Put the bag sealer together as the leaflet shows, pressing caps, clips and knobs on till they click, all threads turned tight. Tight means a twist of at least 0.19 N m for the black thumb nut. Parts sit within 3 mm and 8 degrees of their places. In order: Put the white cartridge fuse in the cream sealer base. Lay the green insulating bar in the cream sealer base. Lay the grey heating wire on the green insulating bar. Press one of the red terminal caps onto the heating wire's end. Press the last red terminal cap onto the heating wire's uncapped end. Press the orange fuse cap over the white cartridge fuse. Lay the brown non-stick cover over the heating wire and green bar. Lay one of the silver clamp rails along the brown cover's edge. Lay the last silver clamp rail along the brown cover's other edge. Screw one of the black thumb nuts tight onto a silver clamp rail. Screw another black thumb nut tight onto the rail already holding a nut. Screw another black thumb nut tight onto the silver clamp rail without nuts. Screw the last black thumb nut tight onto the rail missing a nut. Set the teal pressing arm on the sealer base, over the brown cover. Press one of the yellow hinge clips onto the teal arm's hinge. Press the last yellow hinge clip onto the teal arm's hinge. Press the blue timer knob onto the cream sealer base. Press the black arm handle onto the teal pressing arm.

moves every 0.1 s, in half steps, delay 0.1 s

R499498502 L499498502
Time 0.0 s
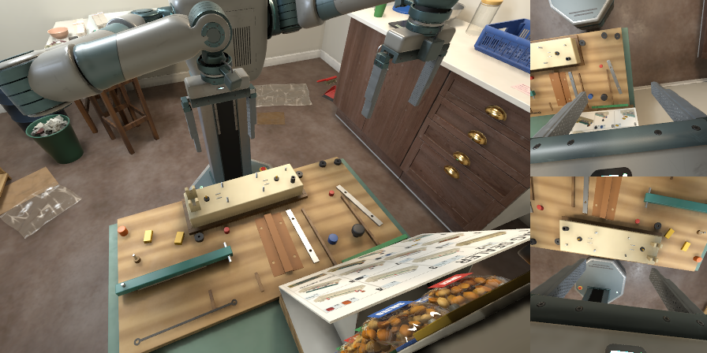C547 R473610379500600500408500461128e392561364 L573589386500600500592500538128e603535464

B502495500
B508484499
B516470498
B522460497
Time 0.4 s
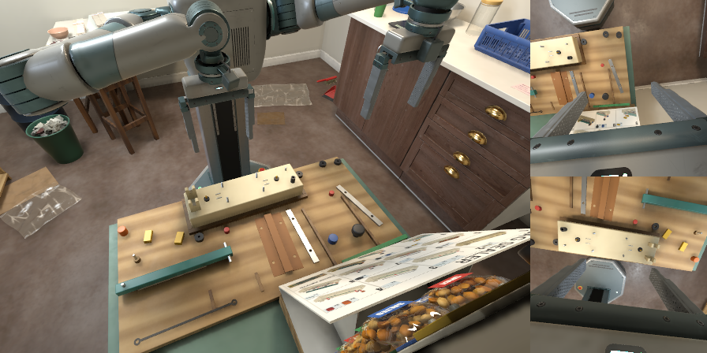C547 R471609377499600500408499462128e390561362 L571588383499600500592501538128e601535462

B524457497
B521461497
B515471498
B507486499
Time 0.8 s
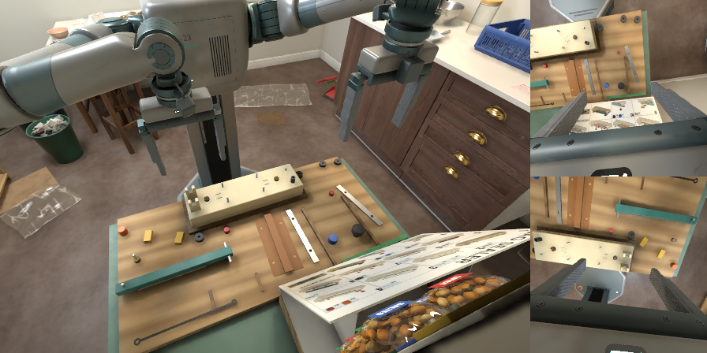C547 R455610358500600501407501463128e376561347 L554589364500600501593499537128e588535445

hold
hold
hold
hold
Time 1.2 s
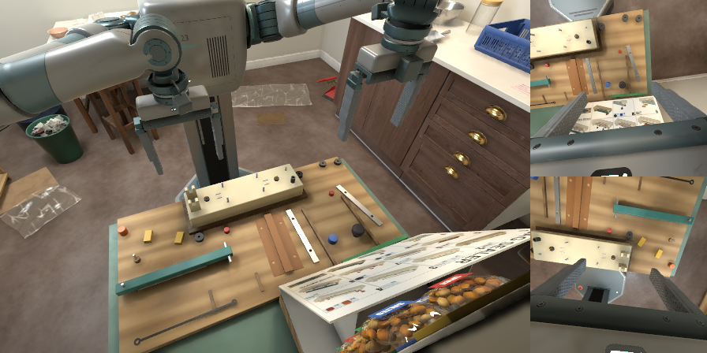C547 R455609360500600500407500462128e374560344 L555588365500600500593500537128e586535443

hold
hold
hold
hold
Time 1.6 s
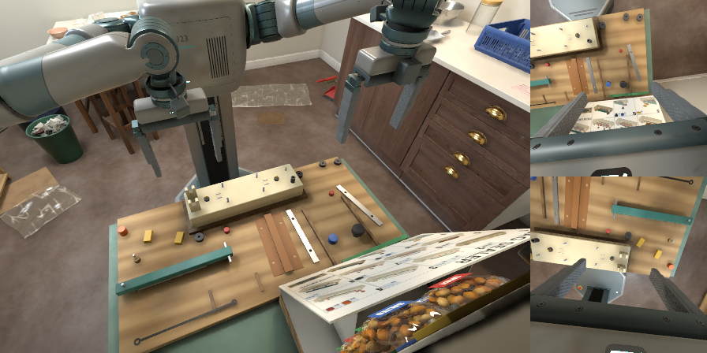C547 R454610358500600500407500463128e373561344 L554589363500600500593500537128e585535442

hold
hold
hold
R486506492500502500460e485492504
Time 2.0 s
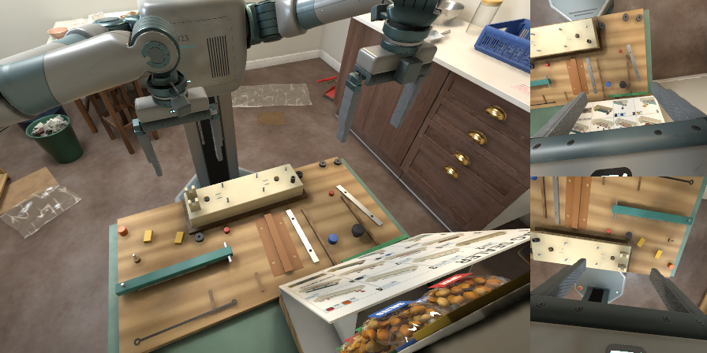C547 R455609358500600500407500463128e373561344 L554589364500600500593500537128e585535442

R474514482500508500460e465488507
R449530461500522500460e438500512
R428546446500540500460e421522515
R412564433500562500460e406542519
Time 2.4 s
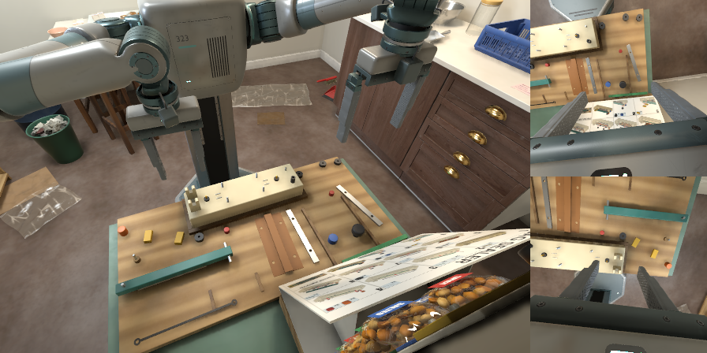C547 R449613354500600500405500470062e368559345 L554589364500600500593500537128e585535442

R405574426498580499472e404544525
R405582426498592499500
R406586429498598499500
R411594432500600500500
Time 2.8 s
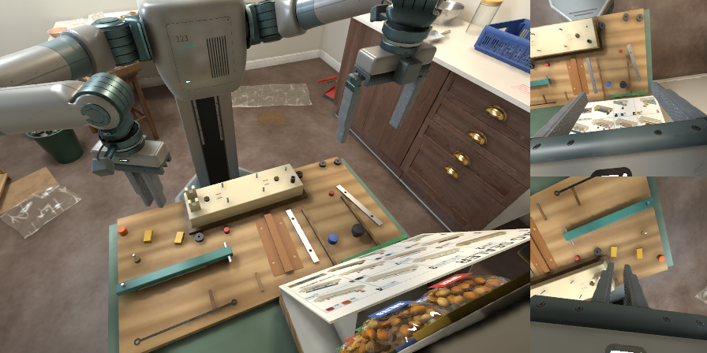C547 R433627341500600500402500520020e350566349 L554589364500600500593500537128e585535442

R416598436499598502500
R427602444499588502500
R442598454497574500500
R462580473497548500500
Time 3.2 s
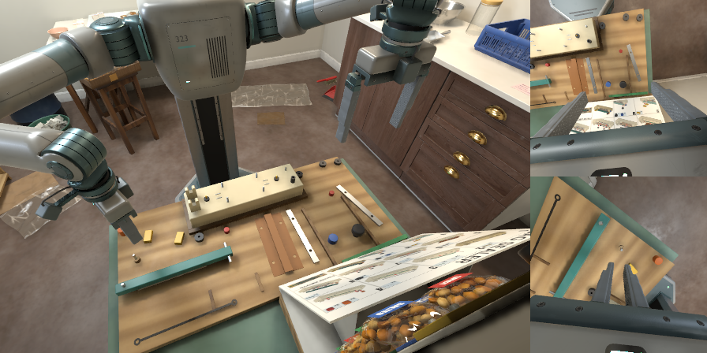C547 R418645329500600501429500571020e338576355 L554588364500600500593500537128e585535442

R480556486497526500500
R493528495
hold
R500500503500500500500
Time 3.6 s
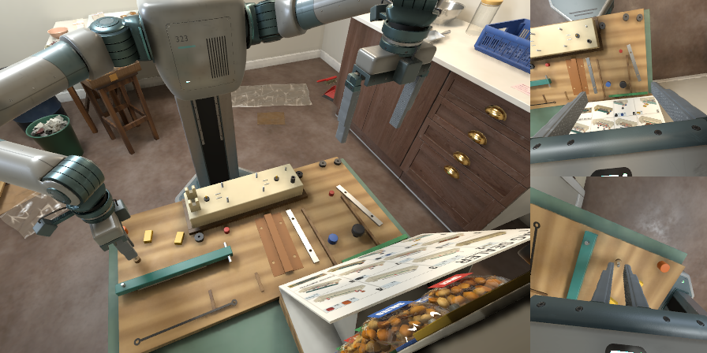C547 R414655326500600500442500582020e335581357 L554588364500600500593500537128e585535442

R500498503
hold
R500500503
R500512503
R500524503
R502530501
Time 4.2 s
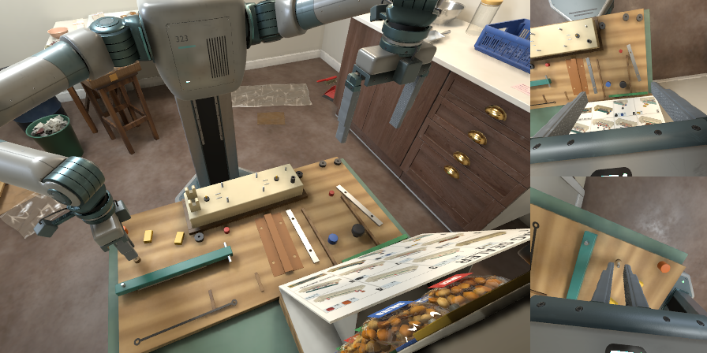C547 R414656326500600500442500582020e335582357 L554588364500600500593500537128e585535442

R500528503
R500518503
R500508503500500500480
hold
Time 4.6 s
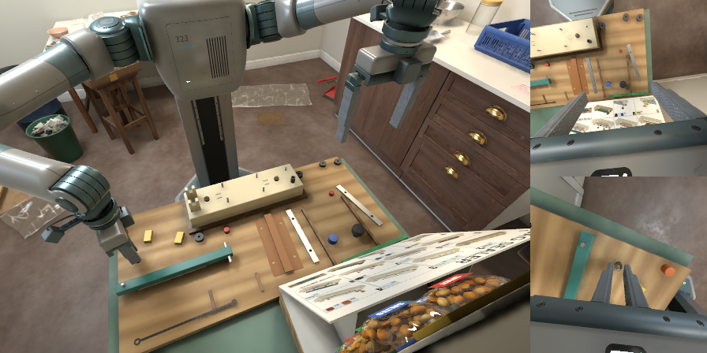C547 R415661326500600500442500582020e336584357 L554589364500600500593500537128e585535442

hold
hold
R500496503
R500482503
R505464503
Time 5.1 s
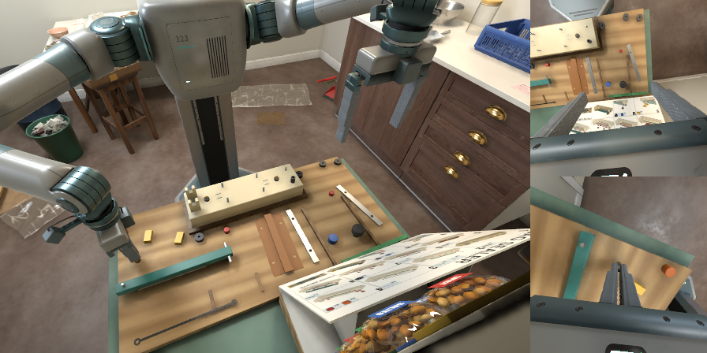C547 R415661326500600500442500582005e336584357 L554589364500600500593500537128e585535442

R522442513
R546428528
R580432547
R605444559
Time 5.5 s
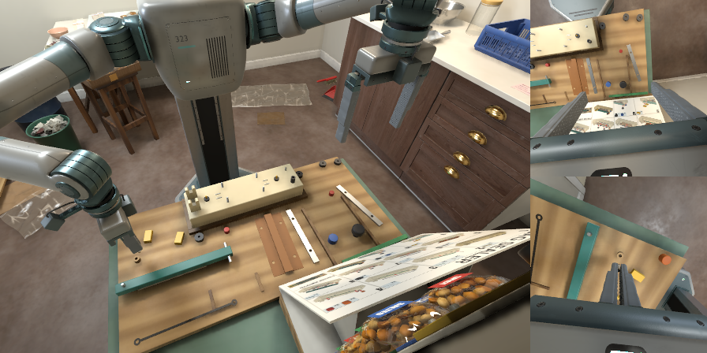C547 R420651329500600500442500582005e337581355 L554588364500600500593500537128e585535442

R621460571
R627466573
R628474576e621490461
R629478577e625488466 L500500503500500500460
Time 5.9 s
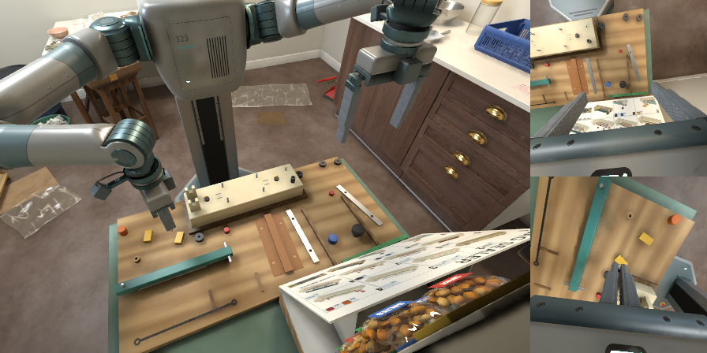C547 R441644341499600500442500582005e354579348 L554589364500600500593500537128e585535442

R629482577 L512508501500502500460
R631484575 L524522497501508498460
R631488575 L549548490501524496460
R631490575 L568574487500542493460
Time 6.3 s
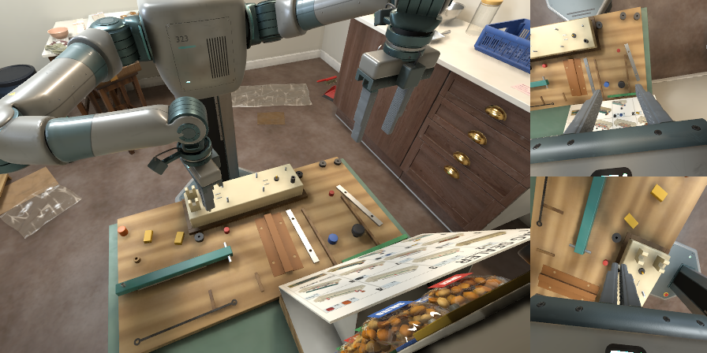C547 R465641354499600500442499582005e378577343 L557591363501600501594499534052e586536442

R629490574 L583596483500564490460e521556498
R628490576 L590608480500578486473e520558497
R628492576 L588614479499590484500e520560502
R626494574 L585618480495596482500
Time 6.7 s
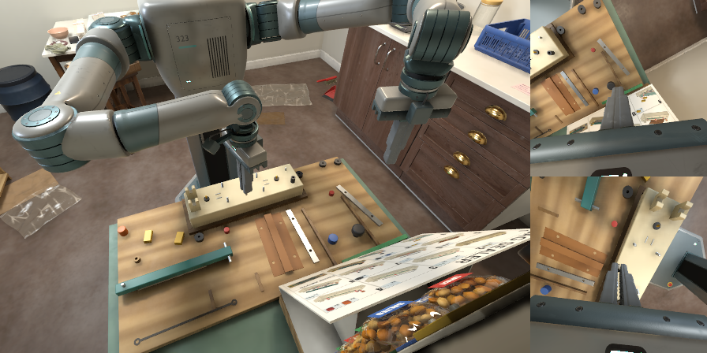C547 R488640367499600500442499582005e404576343 L572609360507600500600493495000e589545442

R623494572 L582620477493600483500
R614494568 L578624477490602483500
R596494558 L572626478489600485500e528576530
R575496546 L565626477485596487500e526570533
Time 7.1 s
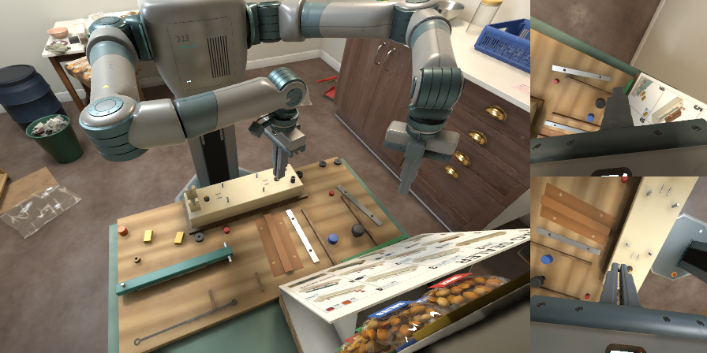C547 R510639380499600500442499582005e429575350 L587631355513599490577483439000e594557445

R550502530 L554620479485586490500
R527508517 L542612483486572492500
R510512507 L525588488491548496500
R502512504 L512562494494526498500
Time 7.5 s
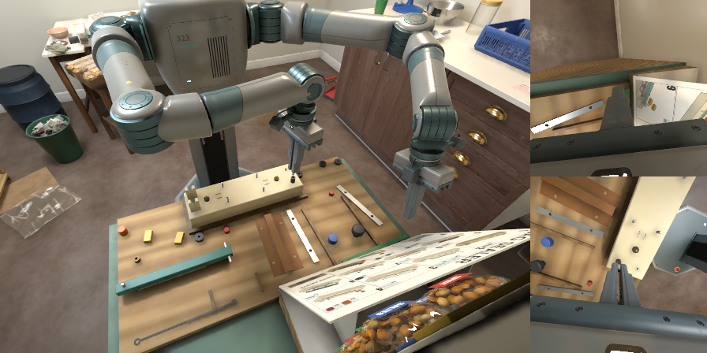C547 R520640385499600500442499582005e440575355 L597653352510597476537474411000e598569451

R499508502 L501530498497510498500
hold
hold
L499498502
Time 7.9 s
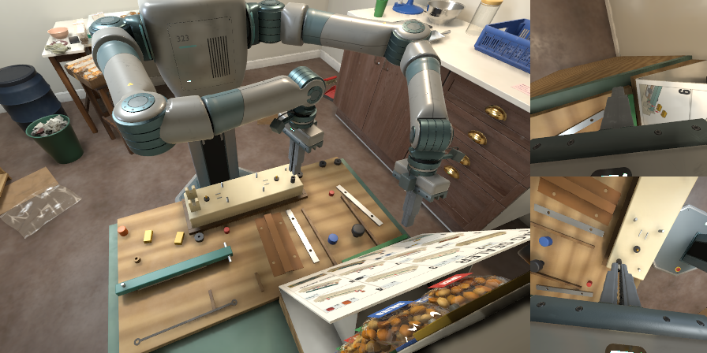C547 R520641385500600500442500582005e440577355 L598659351509596474530472409000e599574452

hold
hold
L497496500
R496498502 L494494501
R493496503 L494492501
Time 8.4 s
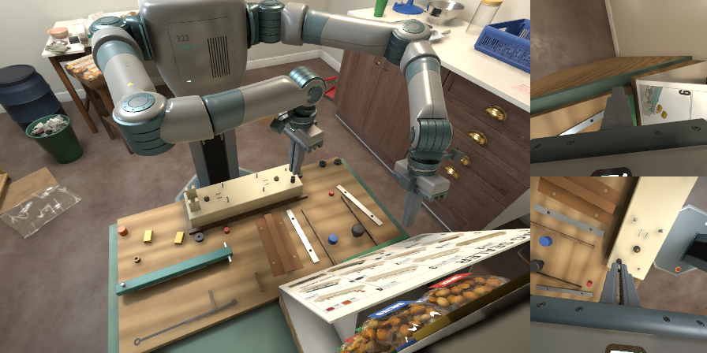C547 R520641385500600500442500582005e440577355 L598659351509596474530472409000e599575452

hold
hold
hold
R499500502500500497500
R499502502
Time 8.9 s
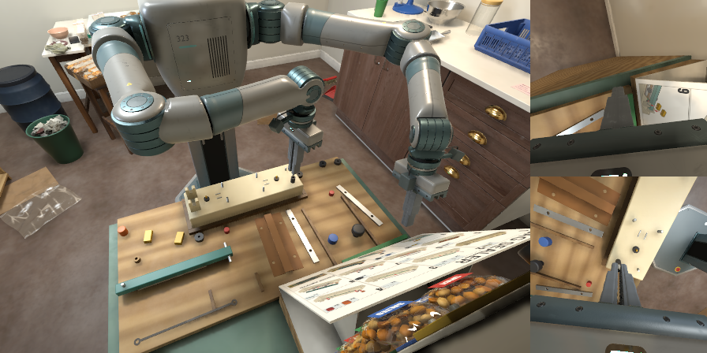C547 R519641385500600500442500582005e440576355 L598659351509596474530472409000e599574452

R497508500
R497512500501500498500
R497516500
R497516500
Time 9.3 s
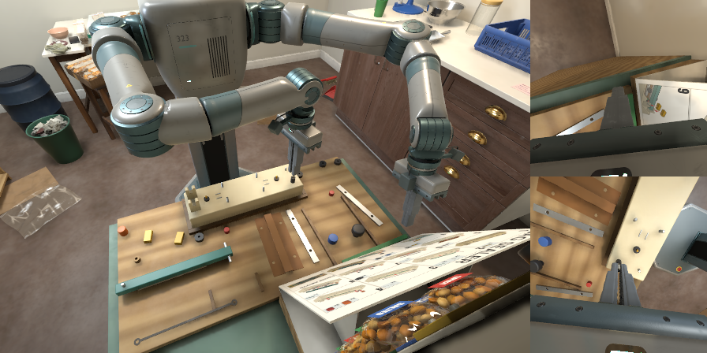C547 R520643385501600500442500582005e439578355 L598659351509596474530472409000e599574452

R497518500
R497522500
hold
hold
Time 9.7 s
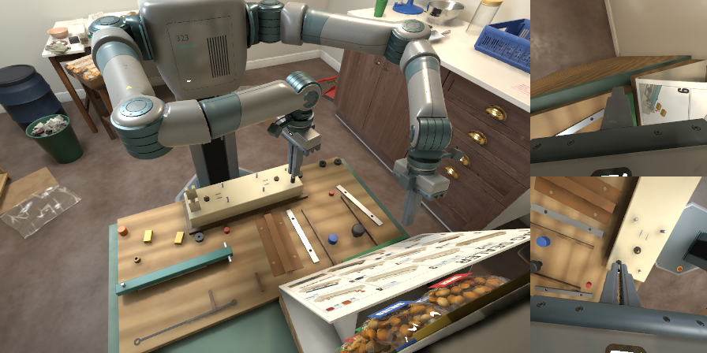C547 R520644385502600500442501582005e439579354 L598659351509596474530472409000e599574452

hold
hold
R496518502
R496526502
R497532500
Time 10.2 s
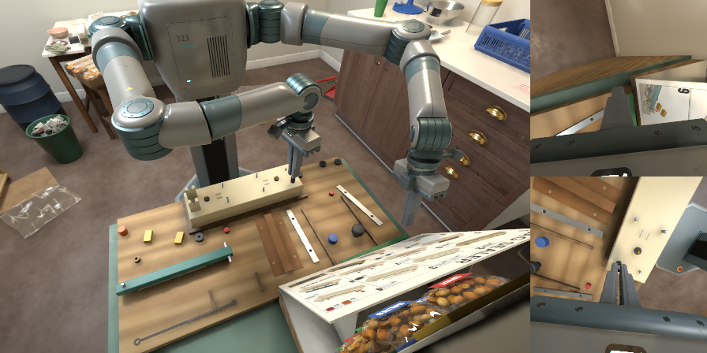C547 R520646385501600501442500582005e439579354 L598659351509596474530472409000e599574452

R497530500
hold
hold
R497510500
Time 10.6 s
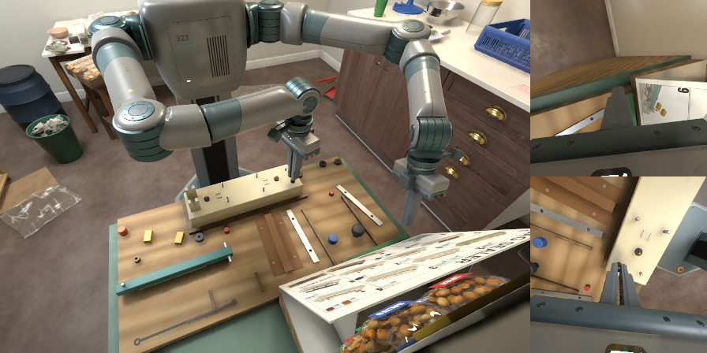C547 R520648385502600500442501582005e439581355 L598658352509596474530472409000e599574452

R496500502
R496498502
hold
L496494502
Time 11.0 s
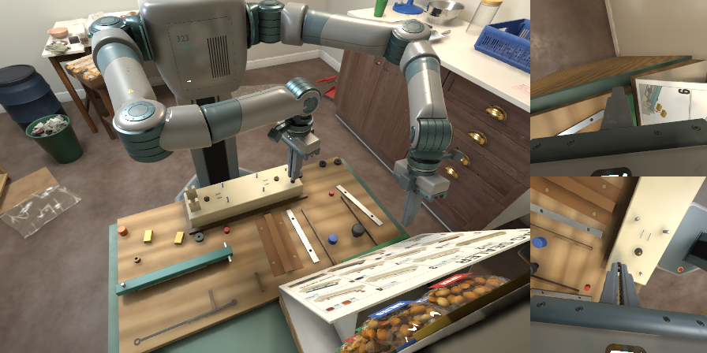C547 R520648385501600501442500582005e439581354 L598659351509596474530472409000e599575452

hold
hold
R496498502500500500513
hold
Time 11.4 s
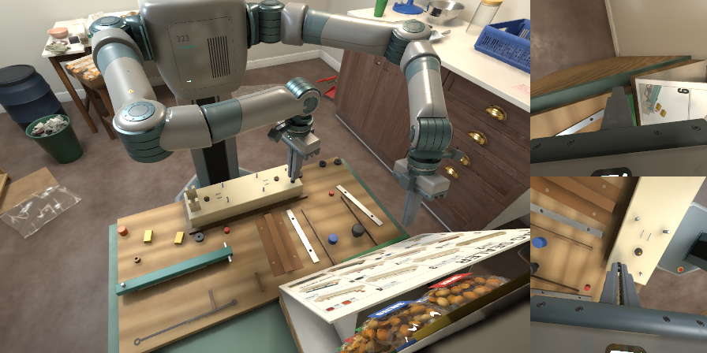C547 R520648385501600501442500582005e439581354 L598659351509596474530472409000e599574452

hold
hold
R499496502 L497500500
R499486502 L500508493
R497474498 L503516485
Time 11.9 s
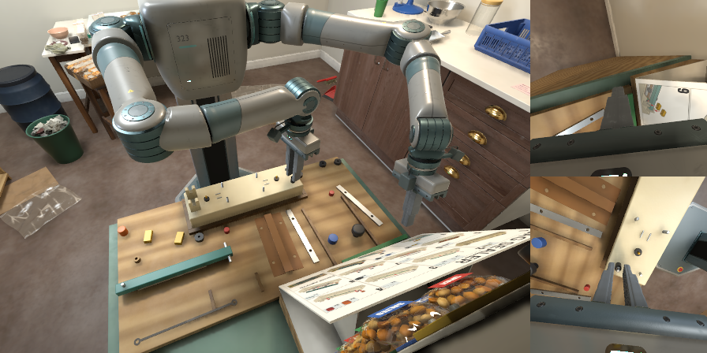C547 R519648385501600501442500582018e439581354 L598659351509596474530472409000e599574452

R487470481500502500500 L506524477
R471474458 L506524475
R451482424500506500500 L505520476500500500500
R434488399500508500500 L502510480
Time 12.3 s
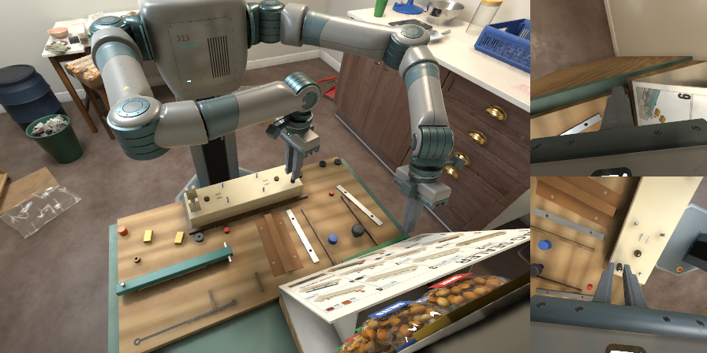C547 R518643382501600501443500582018e437578353 L599663348509596474530473409000e597577448

R426494384500510500500 L498502486
R422496379500508500500 L490498493
R421500376500508500500 L487498501500508500500
R421504376500508500500 L487498505500516500500
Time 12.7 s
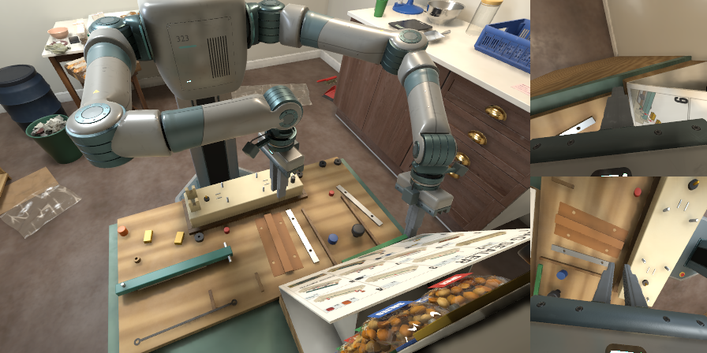C547 R506642363501600501447500585018e421577347 L599664345509596474530473409000e596578445

R421508376500510500500 L486498512500526500500e503502507
R420508377498510499500 L484498516498534499500e506500512
R420510377498510499500 L483498517498540499500
R422516379498508499500 L480500518500542500500
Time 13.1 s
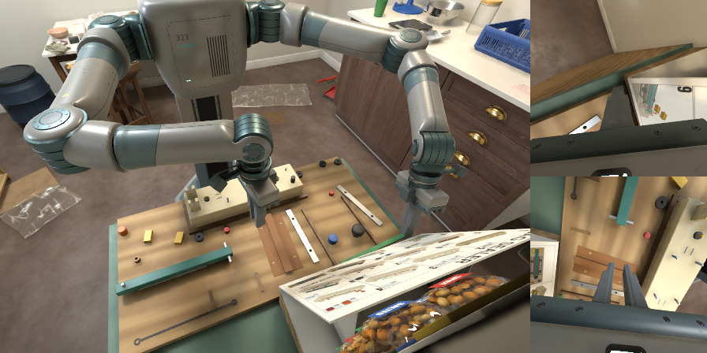C547 R492643340502600501452500588018e406577343 L597664346505596473517473405000e597578447

R423518377500508500500 L478498517500536500500
R423524377499508502500 L477500518500528500500
R423530380499510502500 L479500519500516500500
R424538382497510500500 L483498517
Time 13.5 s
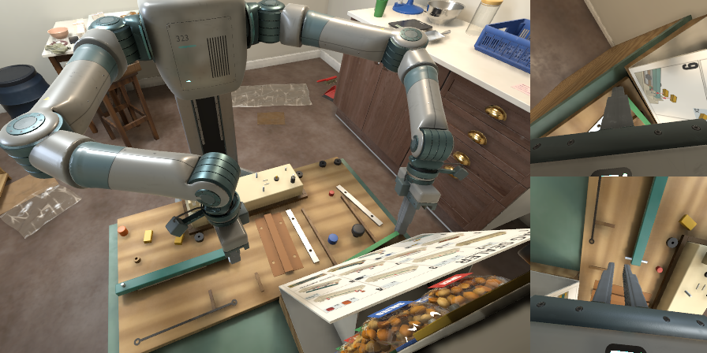C547 R479647318502600502457499590018e395579342 L594665349499596472495472404000e598579451

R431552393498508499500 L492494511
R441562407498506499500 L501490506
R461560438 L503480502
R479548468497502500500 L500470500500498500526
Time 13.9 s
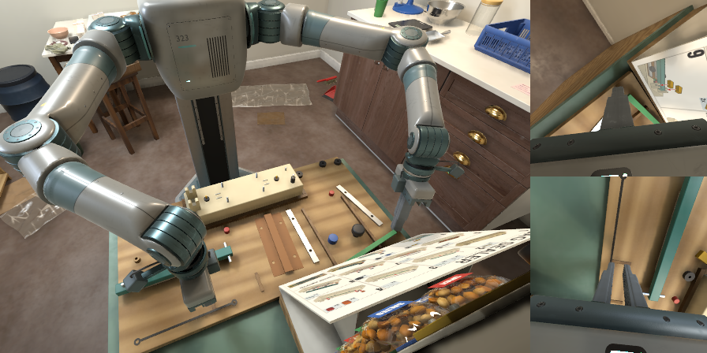C547 R466655298502600502462499592018e393583342 L592665351498596472492472404000e599579453

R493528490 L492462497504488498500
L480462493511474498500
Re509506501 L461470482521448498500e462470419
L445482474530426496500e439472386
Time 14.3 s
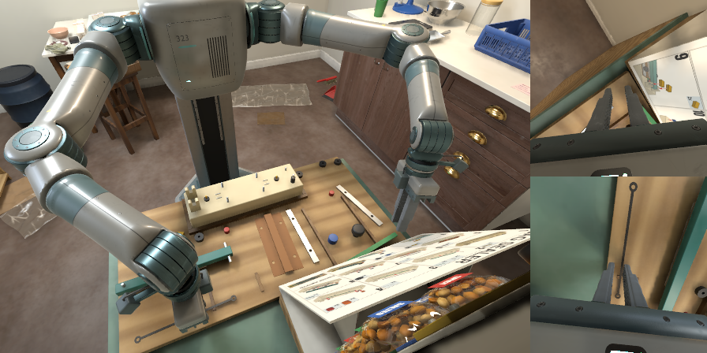C547 R464662293502600501462500593018e393587343 L592659350500597475499475403026e598576451

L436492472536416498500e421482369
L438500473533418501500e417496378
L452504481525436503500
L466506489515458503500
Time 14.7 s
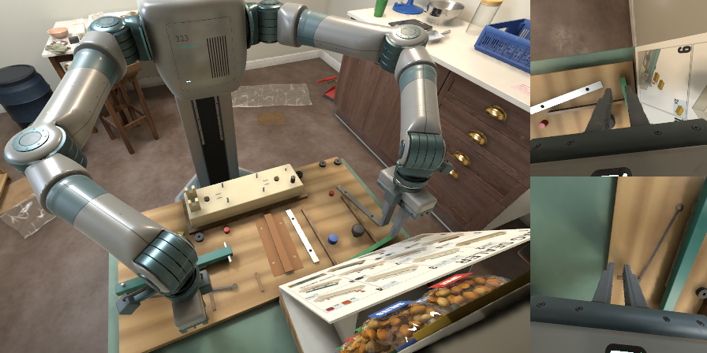C547 R464663293502600501462500593018e393587343 L582657345507600496544493410026e587572431

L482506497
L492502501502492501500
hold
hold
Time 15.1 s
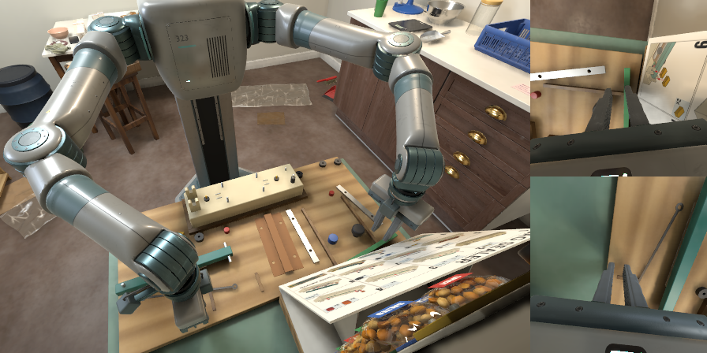C547 R464662293502600501462500593018e393587343 L577659344506600504560500420026e582573424

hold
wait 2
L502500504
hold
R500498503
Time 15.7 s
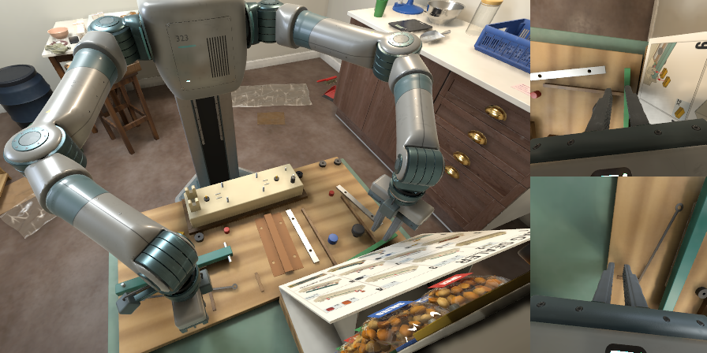C547 R464662293502600501462500593018e393587343 L578659344506600504560500420026e582573424

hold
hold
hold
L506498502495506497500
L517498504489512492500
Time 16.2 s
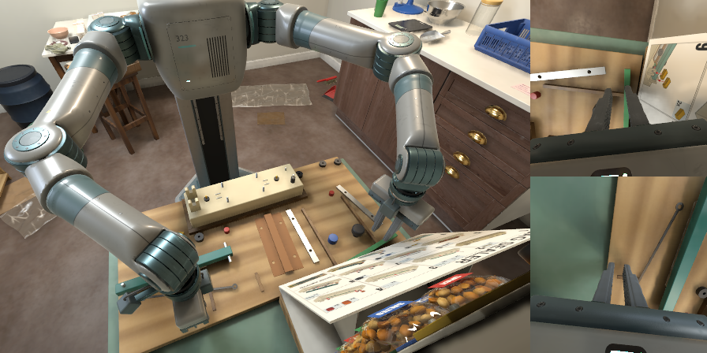C547 R464662293502600501462500593018e393587343 L578659344506600504560500420026e582573425

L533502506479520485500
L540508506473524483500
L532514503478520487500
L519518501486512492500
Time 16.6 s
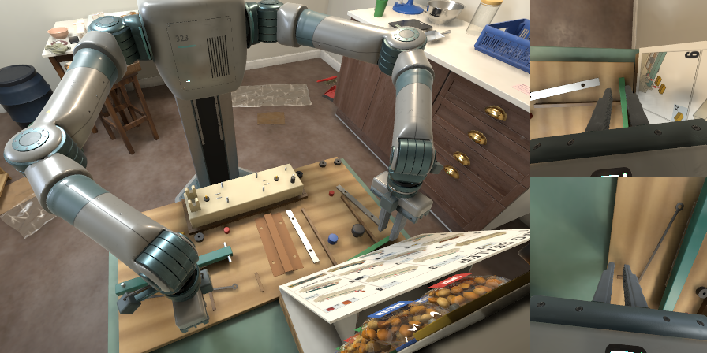C547 R464662293502600501462500593018e393587343 L584660344514599490549484414026e587572432

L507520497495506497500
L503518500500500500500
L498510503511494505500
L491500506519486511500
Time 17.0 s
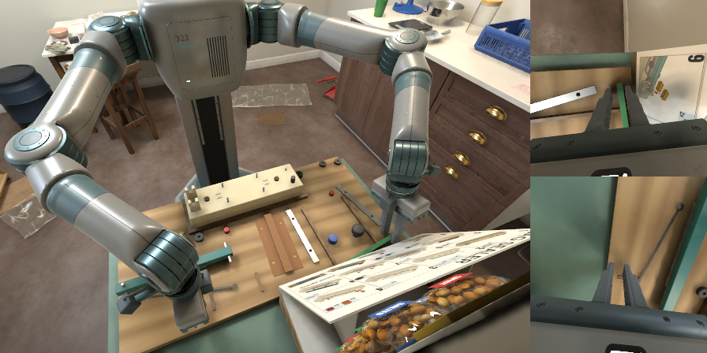C547 R464662293502600501462500593018e393587343 L586664344515598487546481413026e590574435

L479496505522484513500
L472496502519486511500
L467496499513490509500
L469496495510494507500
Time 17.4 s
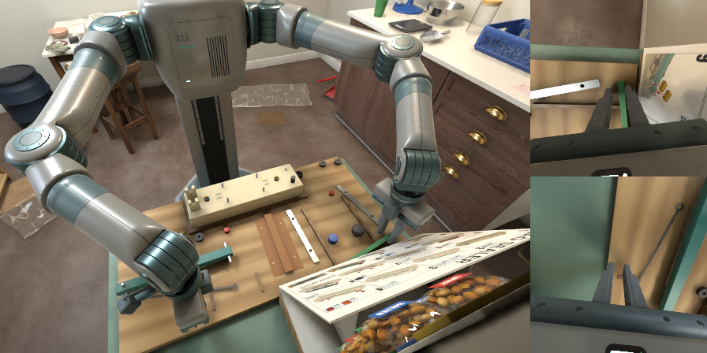C547 R464662293502600501462500593018e393587343 L582664344509600500555495416026e585576428

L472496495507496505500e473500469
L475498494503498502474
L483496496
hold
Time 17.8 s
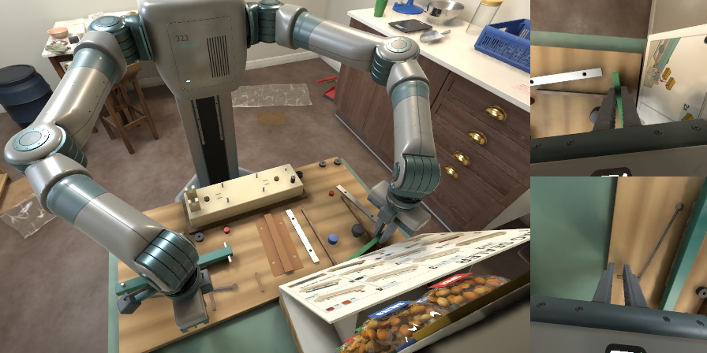C547 R464662293502600501462500593018e393587343 L578664343506600504557500418011e581575424

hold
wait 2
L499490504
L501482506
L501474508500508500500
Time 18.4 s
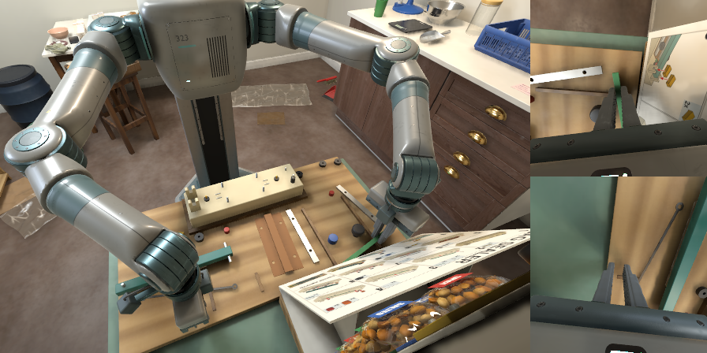C547 R464662293502600501462500593018e393587343 L577664343506600504557500418011e581575423

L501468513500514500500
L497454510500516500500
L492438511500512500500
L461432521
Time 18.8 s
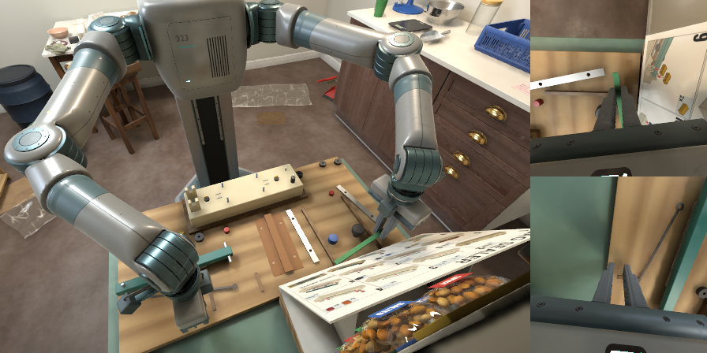C547 R464662293502600501462500593018e393587343 L578658344506600504551500414011e583572425

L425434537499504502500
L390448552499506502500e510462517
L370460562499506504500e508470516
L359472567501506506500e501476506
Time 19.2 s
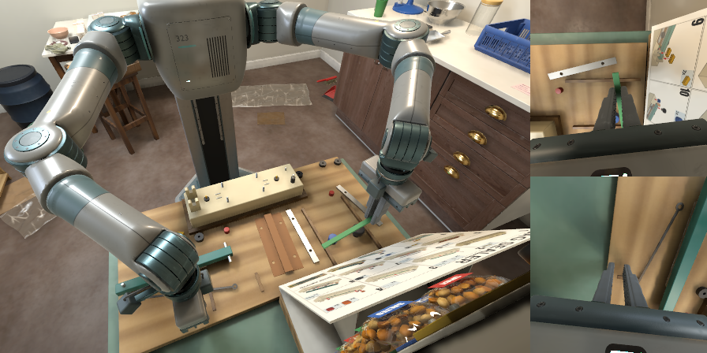C547 R464662293502600501462500593018e393587343 L567647349506600502548499412011e585565429

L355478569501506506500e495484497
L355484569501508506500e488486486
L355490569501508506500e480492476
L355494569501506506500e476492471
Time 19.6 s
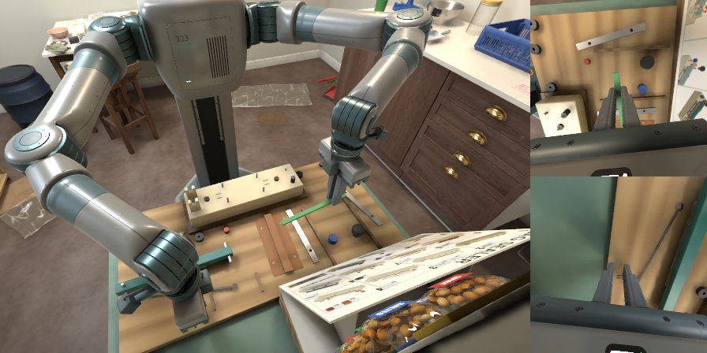C547 R464662293502600501462500593018e393587343 L542643361504600501544499410011e585561430

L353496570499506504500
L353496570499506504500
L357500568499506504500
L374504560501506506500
